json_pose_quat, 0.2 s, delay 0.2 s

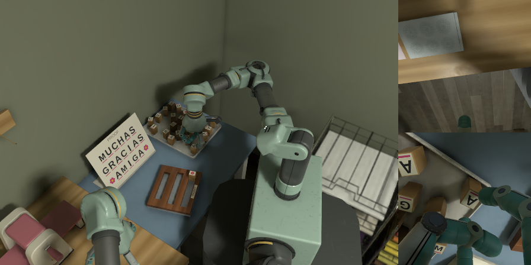R 362 -363 68, 0 0 -100, 28 96 0, 35, tips 0 27 106, 21 13 146, -22 13 147. L 411 226 248, 0 0 -100, 0 -100 0, 142, tips 0 82 147, 71 -41 147, -71 -41 147. Base. Camera 119 580 1161, 16 -66 -73, -97 -23 0
{"right": {"position": [0.362, -0.363, 0.068], "rotation": [0.000, -0.141, -0.990, 0.000], "gripper": 0.035, "thumb": [0.000, 0.027, 0.106], "index": [0.021, 0.013, 0.146], "middle": [-0.022, 0.013, 0.147]}, "left": {"position": [0.411, 0.226, 0.248], "rotation": [0.001, -1.000, 0.000, 0.001], "gripper": 0.142, "thumb": [0.000, 0.082, 0.147], "index": [0.071, -0.041, 0.147], "middle": [-0.071, -0.041, 0.147]}, "base": [0.000, 0.000, 0.000]}

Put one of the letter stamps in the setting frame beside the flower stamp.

{"right": {"position": [0.360, -0.365, 0.048], "rotation": [0.001, -0.137, -0.991, 0.000], "thumb": [0.000, 0.027, 0.105], "index": [0.021, 0.013, 0.147]}, "left": {"rotation": [0.001, -1.000, 0.000, 0.000]}}
